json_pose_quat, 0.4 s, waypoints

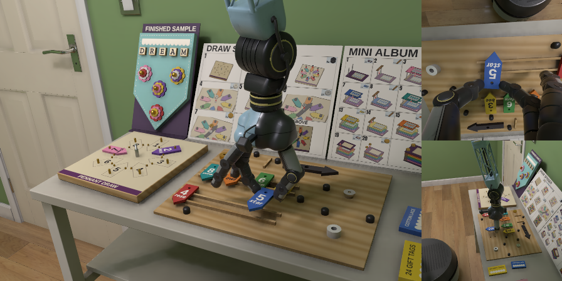R 568 -401 63, 1 2 -100, 24 97 2, 30, tips 0 -28 176, 30 105 171, 0 25 177, -30 96 176. Camera -135 -589 495, 84 36 -40, 36 -93 -8
{"arm": {"position": [0.568, -0.401, 0.063], "rotation": [0.005, 0.119, 0.993, 0.010], "gripper": 0.030, "thumb": [0.000, -0.028, 0.176], "index": [0.030, 0.105, 0.171], "middle": [0.000, 0.025, 0.177], "ring": [-0.030, 0.096, 0.176]}}

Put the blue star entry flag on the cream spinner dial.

{"arm": {"position": [0.576, -0.312, 0.093], "rotation": [0.007, 0.424, 0.905, 0.011], "gripper": 0.016, "thumb": [0.000, -0.023, 0.174], "index": [0.030, 0.103, 0.173], "middle": [0.000, 0.019, 0.175], "ring": [-0.030, 0.095, 0.176]}}
